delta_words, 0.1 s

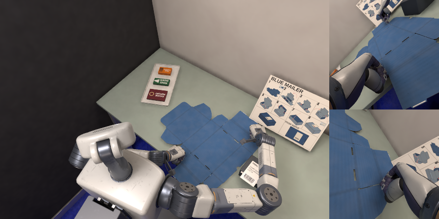R 334 1340 724, 1 99 14, -1 -14 99, 0, tips 21 44 80, 18 42 121, 6 44 74, -10 40 66, -22 39 60. L -72 1342 603, 11 99 8, -80 14 -59, 0, tips 21 -44 80, 19 -39 120, 6 -43 75, -10 -40 66, -22 -39 60. Base. Camera 1352, -10 81 58, 99 12 0

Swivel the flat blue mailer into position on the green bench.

R left 3 down 4 away 3 tipaway 0t501500501i499506503m500500500r500500500l500499501 L right 3 down 3 near 3 tipaway 0t500500500i498493504m500500500r500500501l500500501 B500500500
